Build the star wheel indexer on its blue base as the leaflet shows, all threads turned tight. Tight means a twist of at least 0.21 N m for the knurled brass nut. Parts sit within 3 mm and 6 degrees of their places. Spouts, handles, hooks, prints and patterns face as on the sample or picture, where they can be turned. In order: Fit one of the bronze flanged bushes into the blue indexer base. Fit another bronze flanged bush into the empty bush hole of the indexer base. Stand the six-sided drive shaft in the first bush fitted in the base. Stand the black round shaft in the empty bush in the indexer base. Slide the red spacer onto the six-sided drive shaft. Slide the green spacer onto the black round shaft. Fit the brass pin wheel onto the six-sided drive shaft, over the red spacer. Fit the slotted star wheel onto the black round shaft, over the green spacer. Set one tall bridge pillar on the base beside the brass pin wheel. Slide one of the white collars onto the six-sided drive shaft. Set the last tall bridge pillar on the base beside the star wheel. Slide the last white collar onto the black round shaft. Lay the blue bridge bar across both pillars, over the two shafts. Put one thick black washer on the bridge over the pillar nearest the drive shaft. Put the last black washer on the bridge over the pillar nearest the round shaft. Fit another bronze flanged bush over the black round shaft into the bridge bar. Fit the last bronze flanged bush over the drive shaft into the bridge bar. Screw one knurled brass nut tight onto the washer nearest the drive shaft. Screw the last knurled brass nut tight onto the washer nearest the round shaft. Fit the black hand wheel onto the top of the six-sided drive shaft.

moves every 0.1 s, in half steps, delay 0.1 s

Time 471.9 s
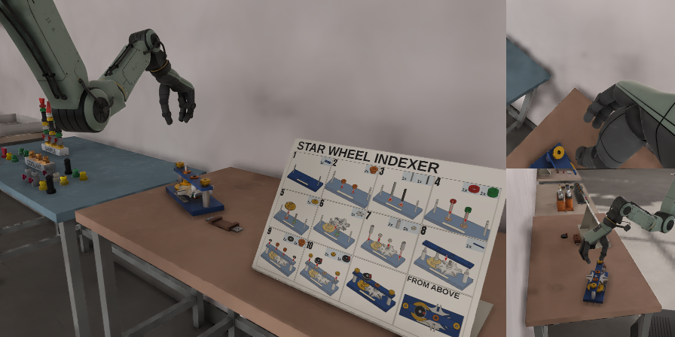C516 R437548575500600500560500580042t519525648i531586649m509587650r487548579e404528473

R512504486500510500500t500495500i499506500m500505500
R517508478500516500500t500492500i500509500m500508500
R524510470500522500500t500492500i500508500m500508500
R533514462500528500500
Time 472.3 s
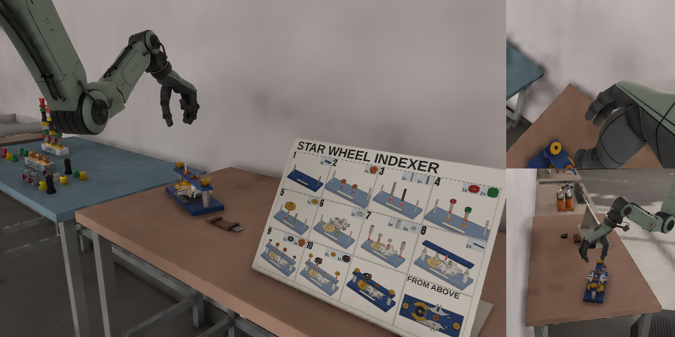C516 R440549572500600500567500574055t519519648i531594649m509594650r487548579e404529471

R538518453500532500500
R542518451500536500500
R542516451498536499500
R542516451498536499500
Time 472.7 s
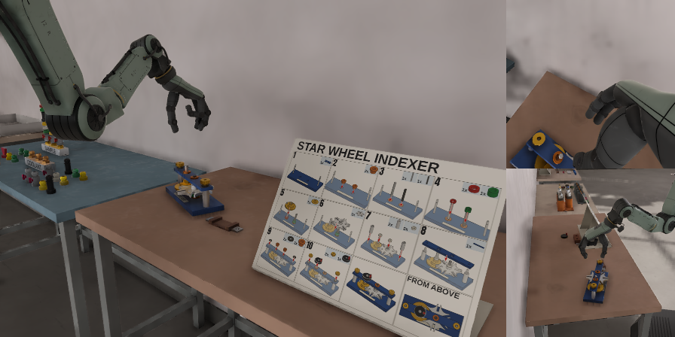C516 R449553562499600501584500555061t519516648i531597649m509597650r487548579e404531466

R543516449498536499500
R541518448498536499500
R541518448498536499500
R543516449500536500500
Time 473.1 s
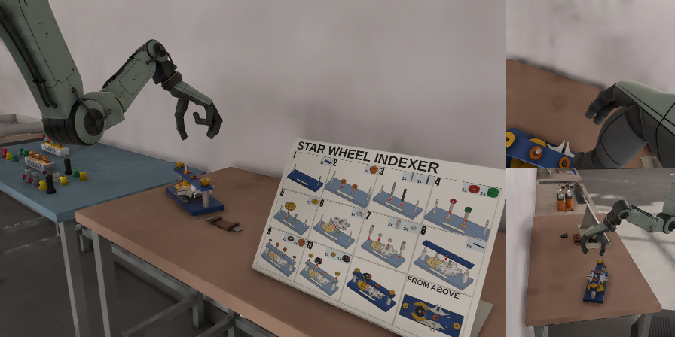C516 R458557550500600500595500530062t519516648i531597649m509597650r487548579e404533462

R544516448500538500500
R544518448498538499500
R544520445498536499500
R546520444498536499500
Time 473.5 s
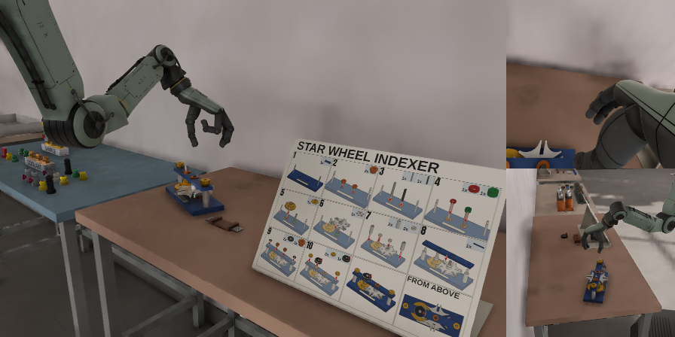C516 R469561537500600501600500498062t519516648i531597649m509597650r487548579e406534459

R547518443498536499500
R548518441498536499500
R551520438498536499500
R553522437500536500500
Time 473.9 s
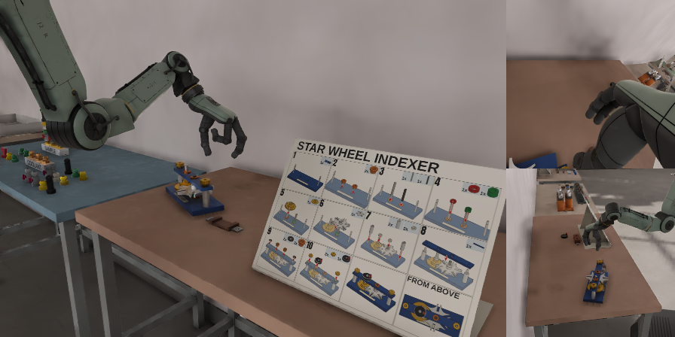C516 R478565526500600500597500474062t519516648i531597649m509597650r487548579e408534457

R555522435500536500500
R555522435498536499500
R555520435498536499500
R551520438498536499500
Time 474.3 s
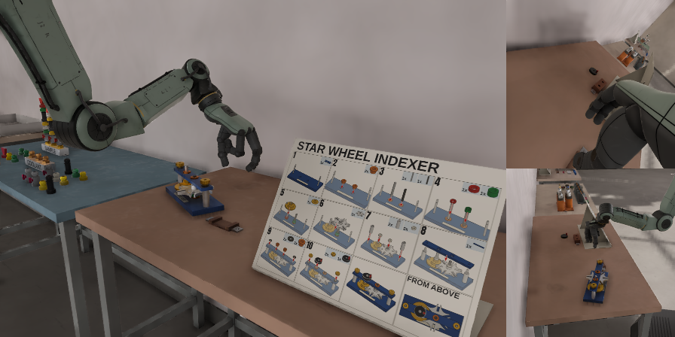C516 R490570511500600500586500448062t519516648i531597649m509597650r487548579e413534455

R547520443498536499500
R539518452500534500500
R534514460500530500500
R524510470498524499500
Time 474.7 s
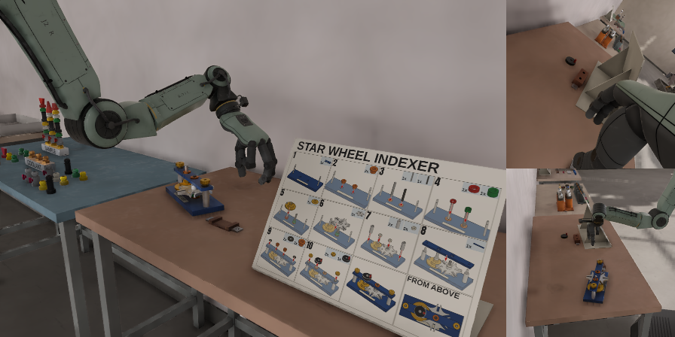C516 R501575498500600501567501426062t519516648i531597649m509597650r487548579e420532456

R516508479498518499500
R510504488498514499500
R507502493500510500500
R502502497
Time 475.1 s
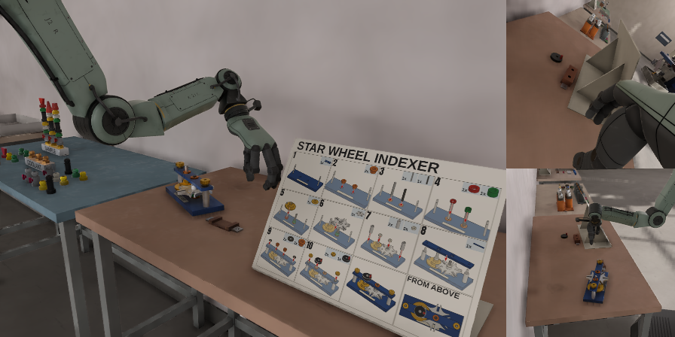C516 R504576495500600500558500418062t519516648i531597649m509597650r487548579e423530457

hold
hold
hold
R500500500 B502500500
B510500500
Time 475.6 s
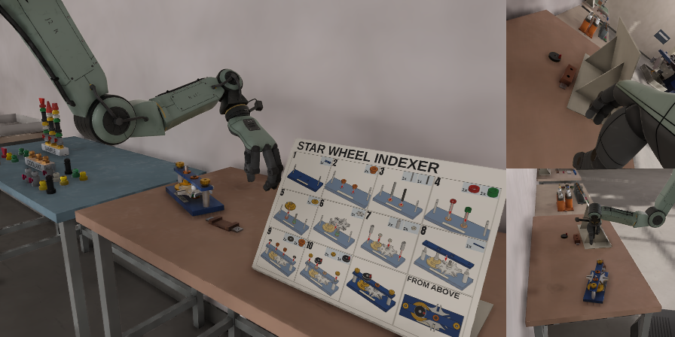C516 R504576495500600500558500418062t519516648i531597649m509597650r487548579e423530457

B521500500
B532500500
B540500500
B547500500
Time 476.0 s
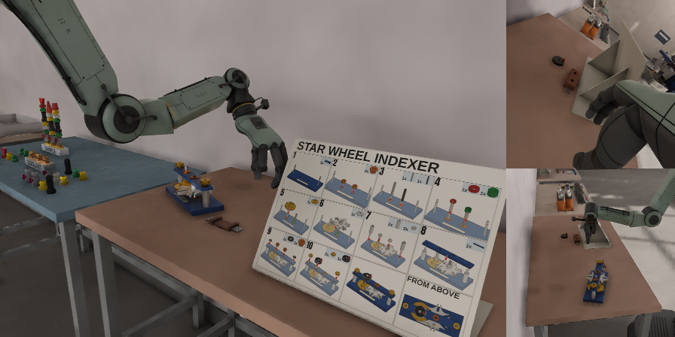C516 R510576498500600500558500418062t519516648i531597649m509597650r487548579e430531461

B553500500
B557500500
B558500499
B556500499
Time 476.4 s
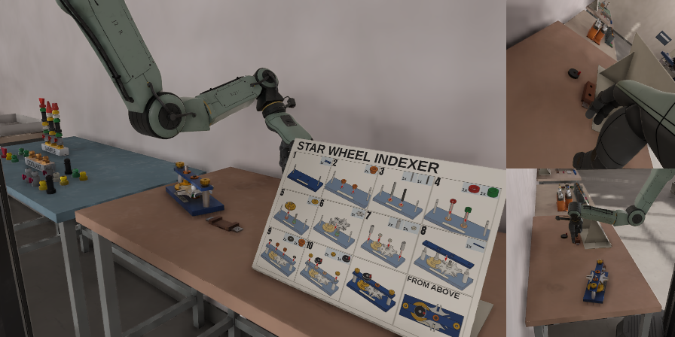C516 R531576510500600500558500418062t519516648i531597649m509597650r487548579e450530472

B553500500
B548500500
B541500500
B531500500
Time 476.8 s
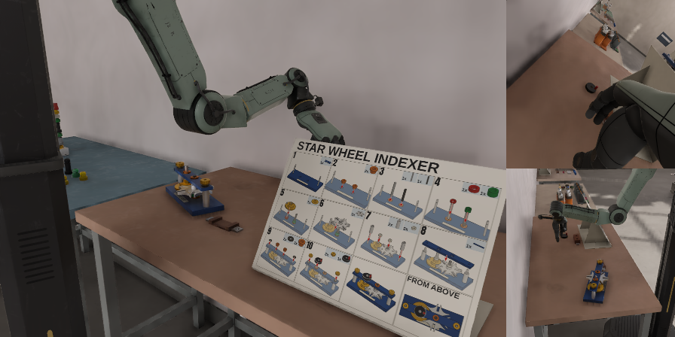C516 R554577523500600500558500418062t519516648i531597649m509597650r487548579e474530485

B521500500
B511500500
hold
hold
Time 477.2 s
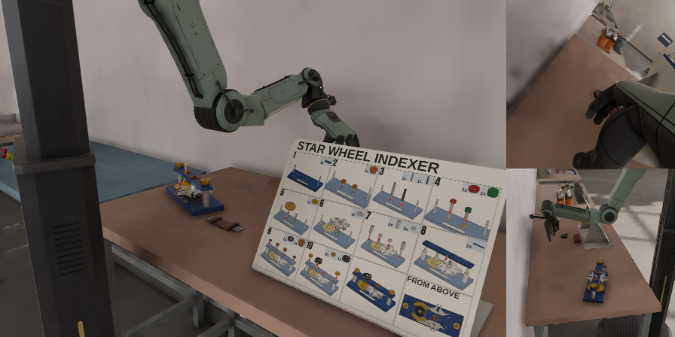C516 R561577527500600500558500418062t519516648i531597649m509597650r487548579e479530488

hold
hold
hold
R505504492500502500500
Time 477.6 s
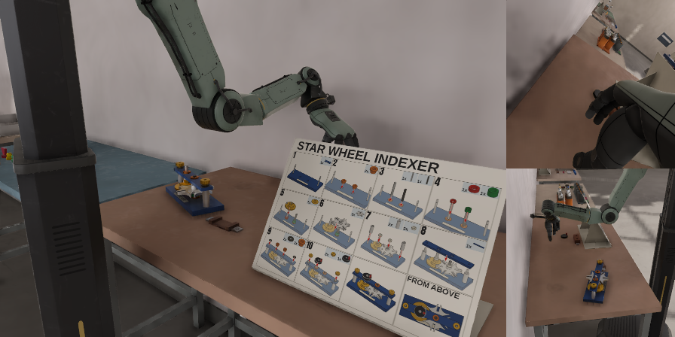C516 R560576526500600500558500418062t519516648i531597649m509597650r487548579e479530488

R509506479500506500500
R515512462500510500500
R525516447500516500500
R532520433500524500500
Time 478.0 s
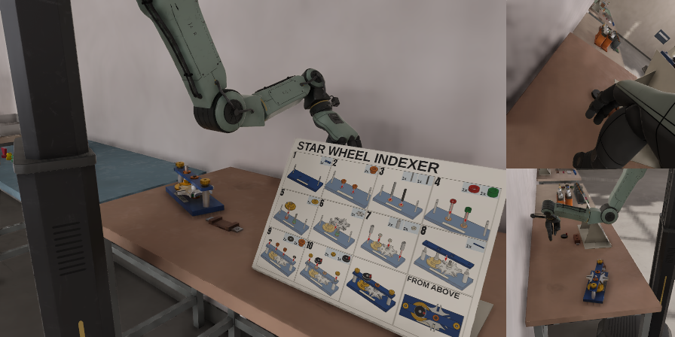C516 R562578522500600500554500416062t519516648i531597649m509597650r487548579e480531487

R539522423500530500500
R540524416500532500500
R540524414498532499500
R541522412498532499500
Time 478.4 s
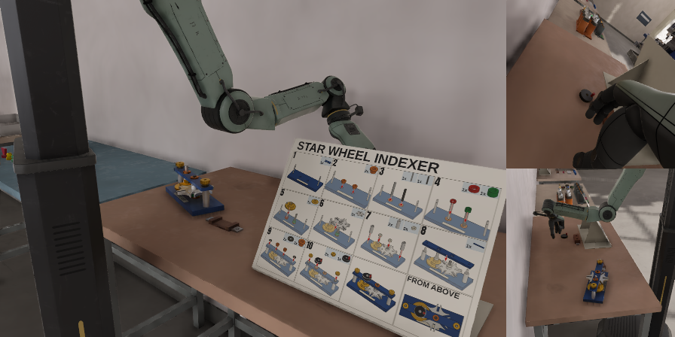C516 R570583505499600501535501406062t519516648i531597649m509597650r487548579e485530483

R543524413500534500500
R541526415500534500500
R540524416498532499500
R539522423498528499500
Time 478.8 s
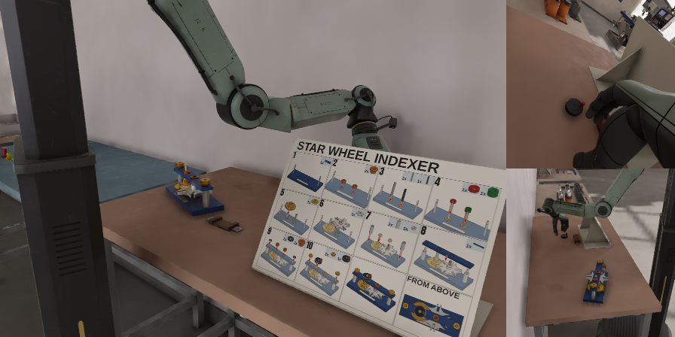C516 R579588486499600501510501401062t519516648i531597649m509597650r487548579e495527479

R536520430498526499500
R528518442498520499500
R521514457500514500500
R515510474500508500500
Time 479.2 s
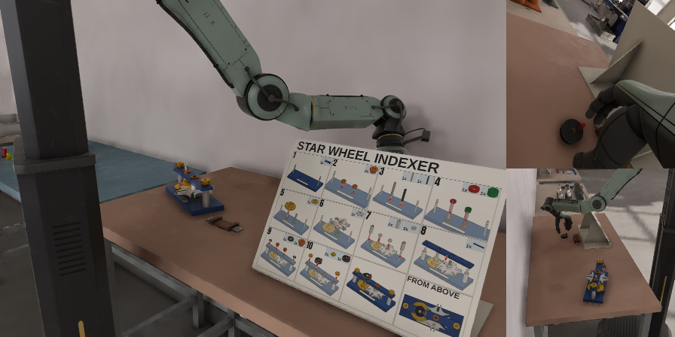C516 R588594469499600500489500401062t519516648i531597649m509597650r487548579e507520475

R508506484498504499500
R503502492
hold
hold
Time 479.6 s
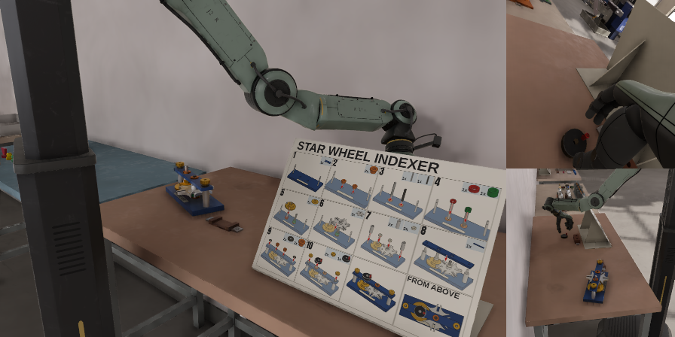C516 R589595466500600500486500401062t519516648i531597649m509597650r487548579e509519474

hold
R502506501500496500500
R502512501500494500500
R501524503500492500500
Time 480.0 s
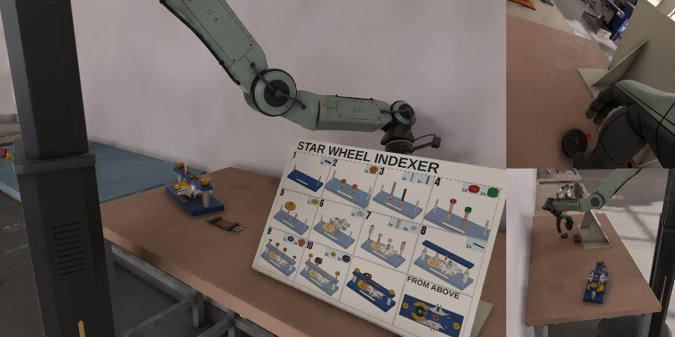C516 R590596466500600500488500401062t519516648i531597649m509597650r487548579e508519474

R501536503500492500500
R502538501
R502534501
R500524500
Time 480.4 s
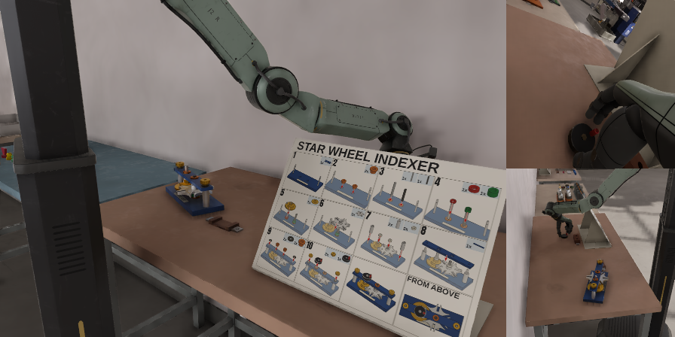C516 R590604467500600500492500400062t519516648i531597649m509597650r487548579e511517475

R500514500
R500506500
hold
hold
Rt500505500i500497500m499497500
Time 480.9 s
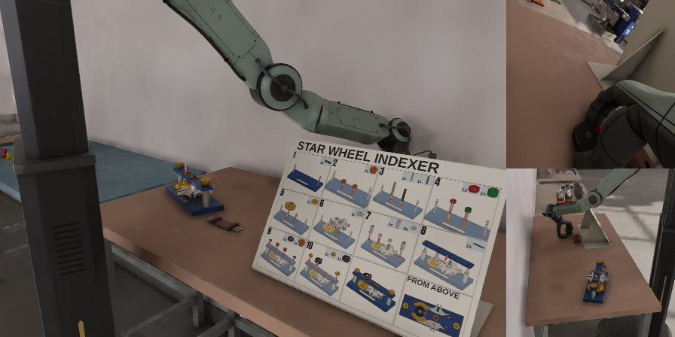C516 R590606467500600500492500400062t519516648i531597649m509597650r487548579e512516476

Rt500506500i500495500m499495500
Rt500506500m500495500
Rt500504500i500496500m500495500
Rt500503500i500496500m500495500
Rt500503500m500495500
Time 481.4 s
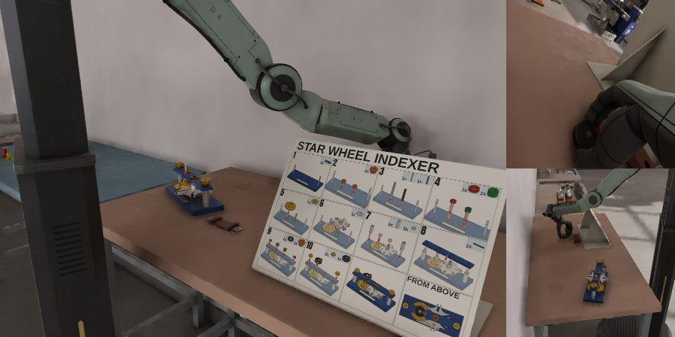C516 R590606467500600500492500400049t519523648i531591649m508590650r487548579e512516476

Rt500498500i500496500m500501500
hold
Rt500503500i500501501m500498500
Rt501512499i500499500m500494499r500500498
Rt502518497i499495499m500491498r500500496
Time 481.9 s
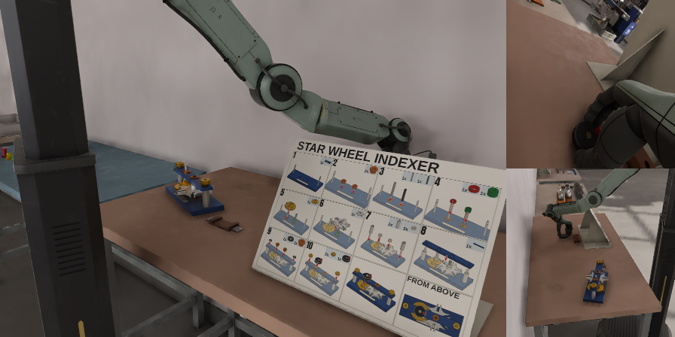C516 R590606467500600500492500400049t519521648i531588650m508590650r487548579e512516476

Rt501518497i499492499m500491498
Rt501517497i499491499m500489498r500500497
Rm500489497r500500497
Ri499491498r500500497
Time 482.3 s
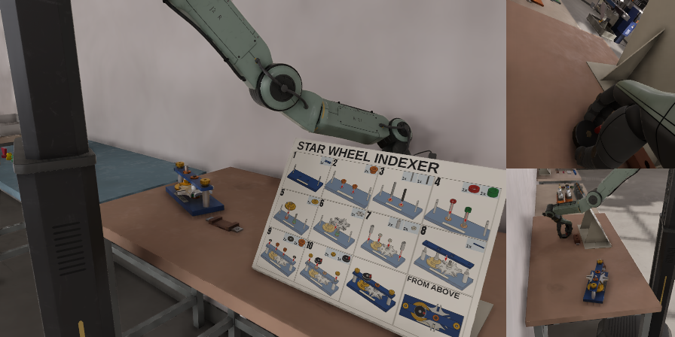C516 R590606466500600500492500400044t520525648i531588650m508588650r487549575e511516476

Rr500501497
Rr500501497
R499498502
R498490503t501518497i499492499r500501497
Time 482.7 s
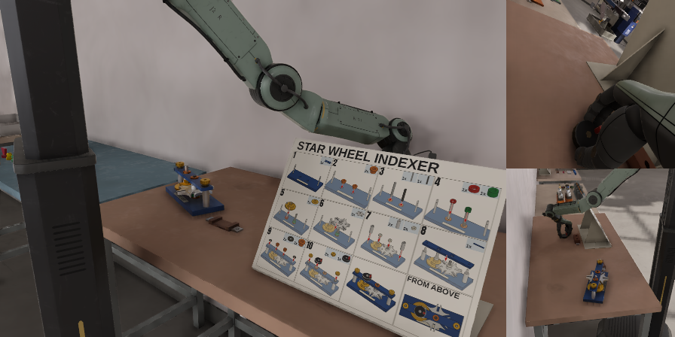C516 R590606467500600500492500400044t520524649i531588650m508587650r487549571e512516476

R492484512
R482484527500498500500
R472482546500494500500m500491497r500502499
R463480564500488500500
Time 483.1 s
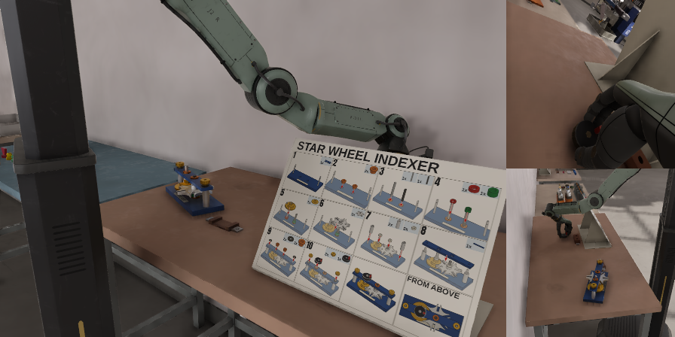C516 R588603470500600500493500400044t520524649i531588650m508587650r487550568e508519476

R453478575500480500500
R447478580500476500500
R446478582500474500500
R446476582502472501500
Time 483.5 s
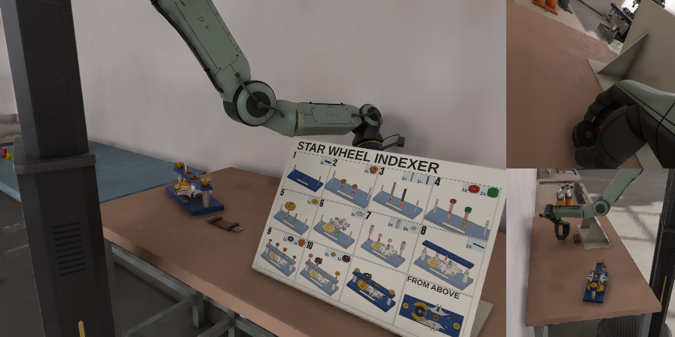C516 R577598488500600500509500400044t520524649i531588650m508587650r487552568e492528480

R445476581502472501500
R443476580499470502500
R443474580499468502500
R441474579502468501500
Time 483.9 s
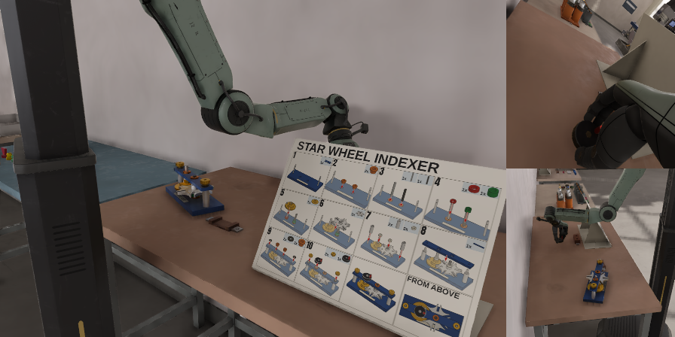C516 R564592505500600499531499405044t520524649i531588650m508587650r487552568e481532482

R441474579502466501500
R441474576502466501500
R441472576502466501500
R441472579502464501500
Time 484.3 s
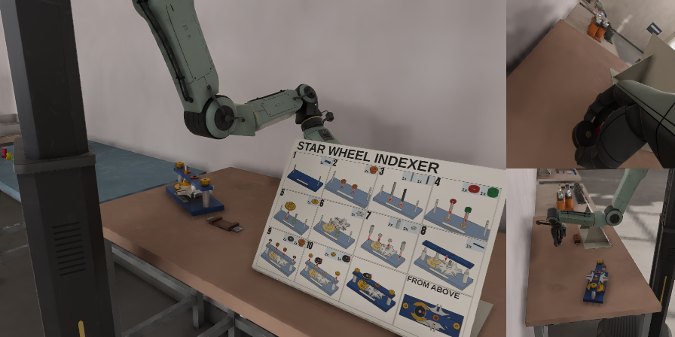C516 R551586523500600500554500416044t520524649i531588650m508587650r487552568e471534483

R441472579500464500500
R441472579500466500500
R444472578501466503500
R444472578501466503500
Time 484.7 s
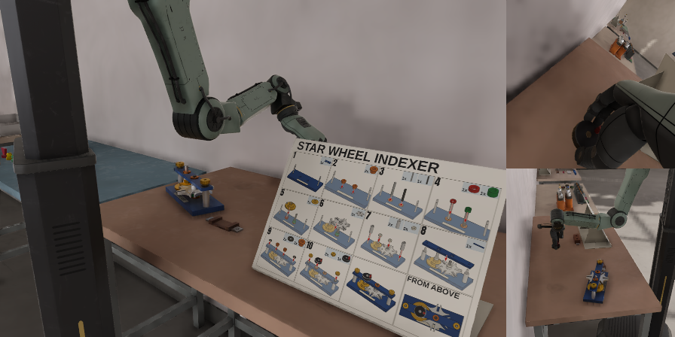C516 R538580540501600499575499434044t520524649i531588650m508587650r487552568e466535486

R445474576502468501500
R451476571502470501500
R458478561502474501500
R468482549502480501500
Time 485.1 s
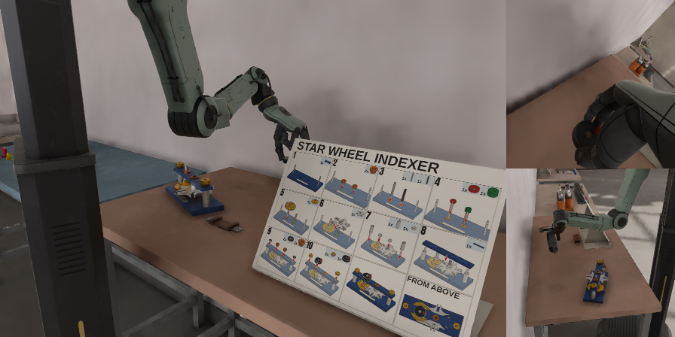C516 R528575555500600499587499451044t520524649i531588650m508587650r487552568e463534489

R477486535502486501500
R486490522502490501500
R492494512
R497498505500498500500
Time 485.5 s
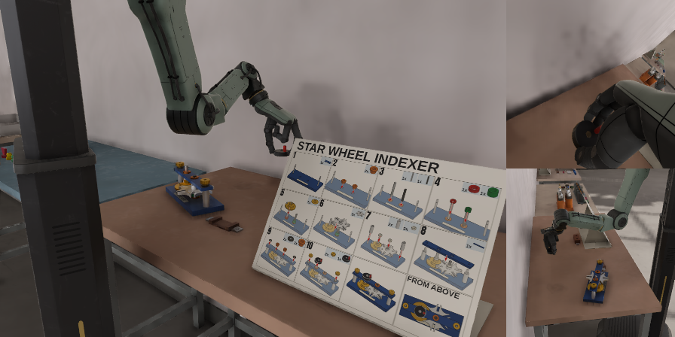C516 R522572563500600500593500463044t520524649i531588650m508587650r487552568e462533492

hold
hold
hold
B497500500
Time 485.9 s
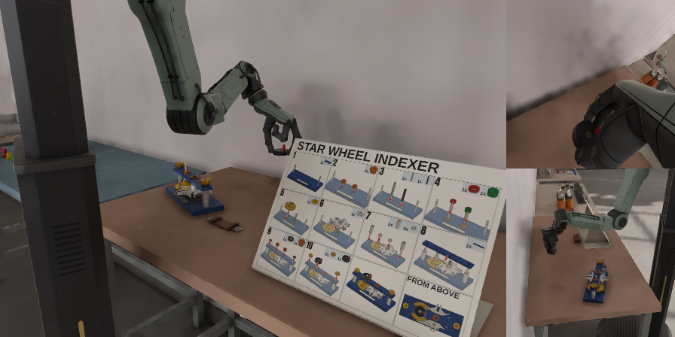C516 R522572564500600500593500463044t520524649i531588650m508587650r487552568e462533493

B489500500
B478500500
B468500501
B458500501
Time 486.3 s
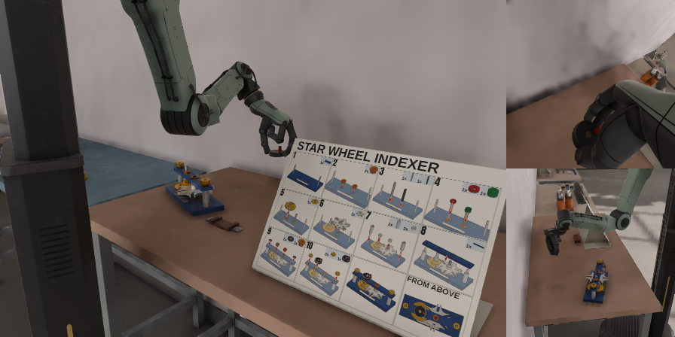C516 R515572560500600500593500463044t520524649i531588650m508588650r487552568e454533488

B451500501
B446500501
B444500501
B444500501
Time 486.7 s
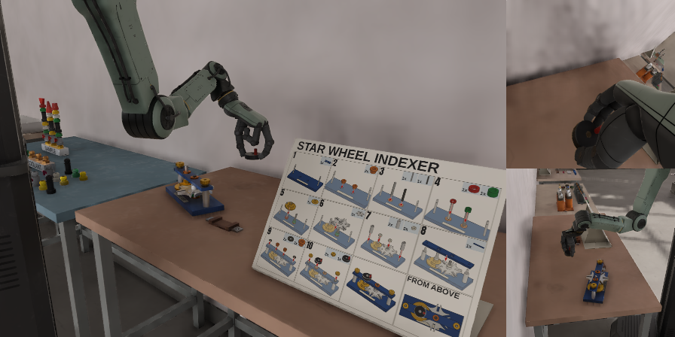C516 R494572548500600500593500463044t520524649i531588650m508587650r487552568e434533477

B447500501
B452500501
B459500501
B468500501
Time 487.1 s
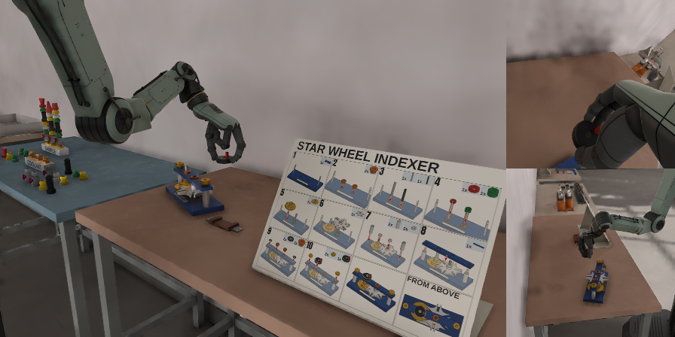C516 R476571539500600500593500463044t520524649i531588650m508587650r487552568e419533468

B478500500
B490500500
Rt500518496m499491498
hold
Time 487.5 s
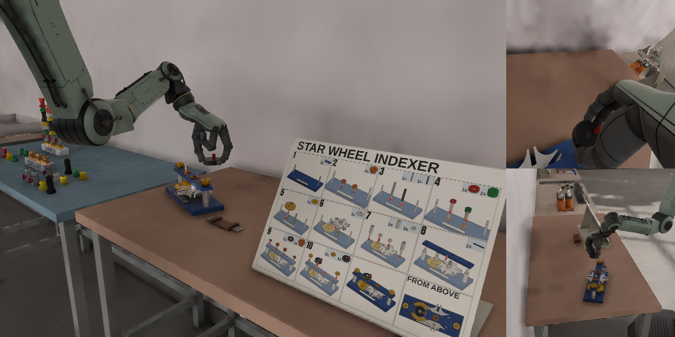C516 R469571535500600500593500464044t520524649i531588650m508587650r487552568e410533463

hold
hold
hold
R489498505
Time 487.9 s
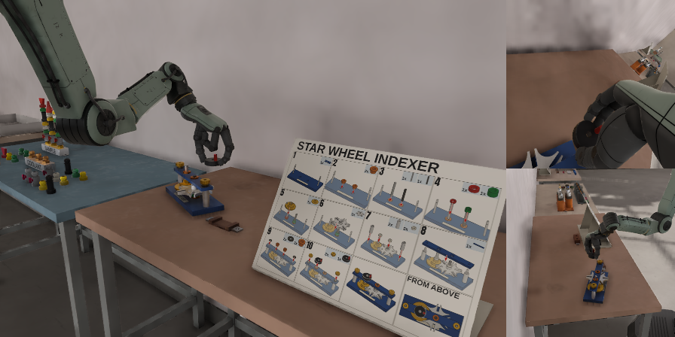C516 R470572535500600500593500464044t519524649i531588650m507588650r487552568e410533464

R484500513
R472500524500498500500
R459500533
R443500542500498500500
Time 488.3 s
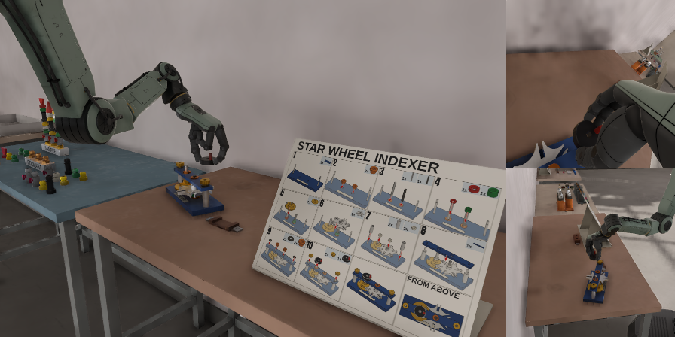C516 R463572540500600500593500464044t519524649i531588650m507588650r487552568e408532466

R435502548500496500500
R436504549
R443506546502496501500
R452508536501496503500
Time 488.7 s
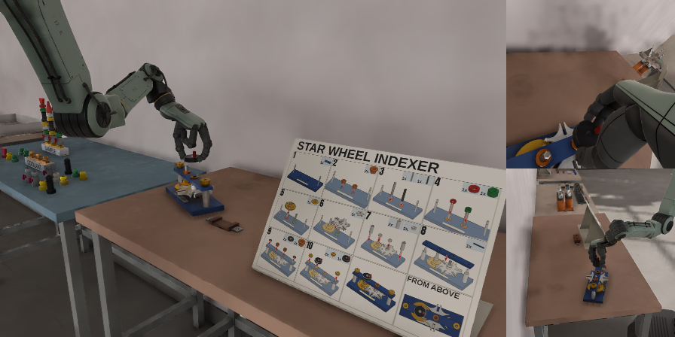C516 R451572549501600500594499466044t519524648i531588650m507588650r487552568e405530471

R463508526501496503500
R476506518
R486504510
hold
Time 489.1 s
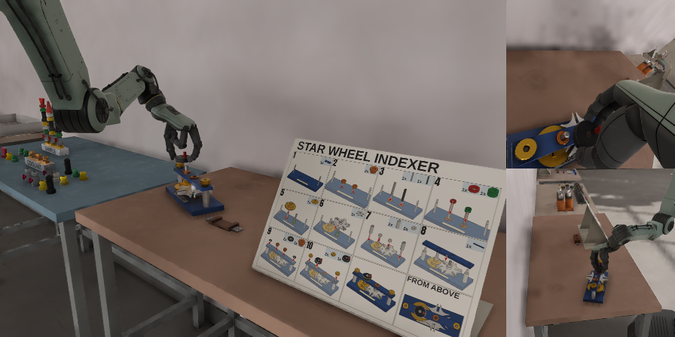C516 R444574555500600500595500468044t519524648i531588650m507588650r487552568e403529475

R499500502
hold
hold
R503500507500498500500
R506504516
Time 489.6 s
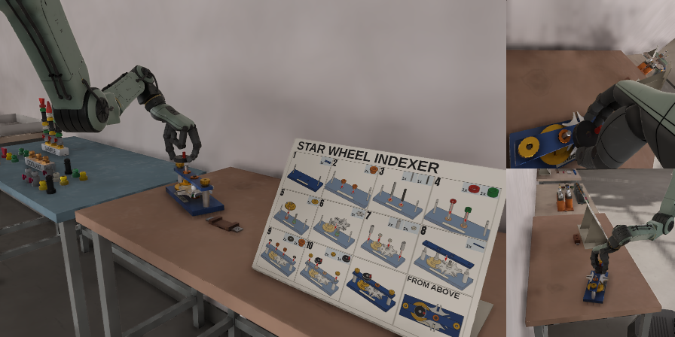C516 R444574555500600500595500469044t519524648i531588650m507588650r487552568e403528476

R508510524500496500500
R508516527500496500500
R507520519
R503522507501498498500
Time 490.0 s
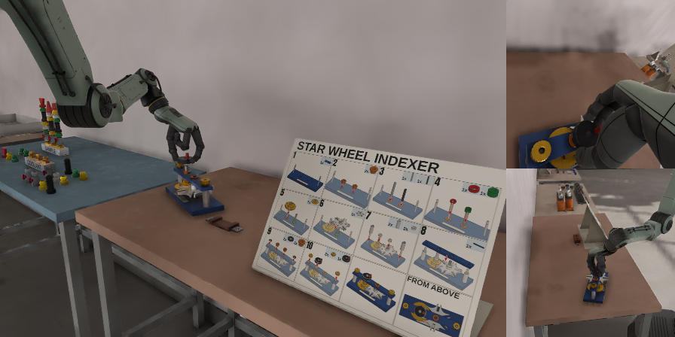C516 R445577560500600500596500471044t519524648i531588650m507588650r487552568e404526480

R500518500
R499512497
hold
hold
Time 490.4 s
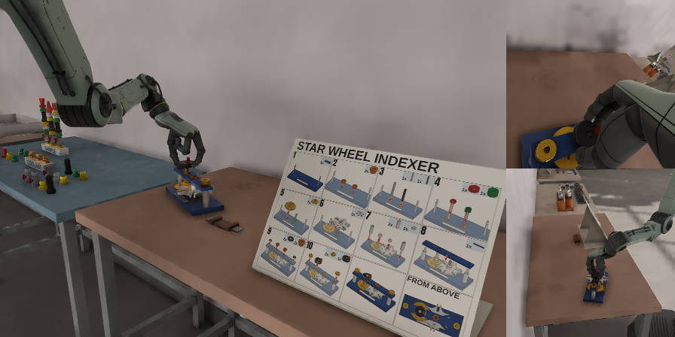C516 R445580561500600500596500472044t519524648i531588650m507588650r487552568e404526480

R500508500t502521495i499489497m500489497
R500514500t503529492i499485496m500485495
R498516499t503531492m500484495
R499518497t503532492i498484497
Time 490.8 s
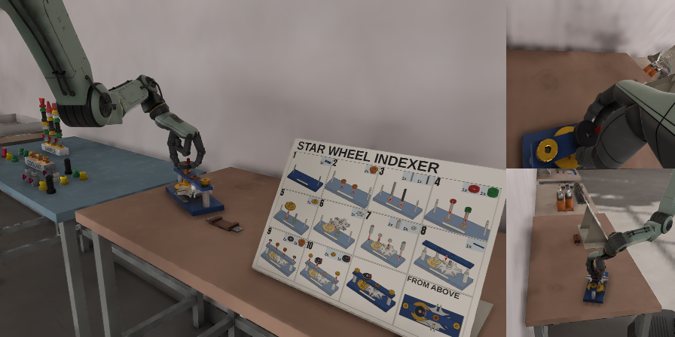C516 R445582561501600500596500472043t519525648i531587649m508587650r487552568e404526480

R501520498m500484496
R501520498
R498518499
R498516499
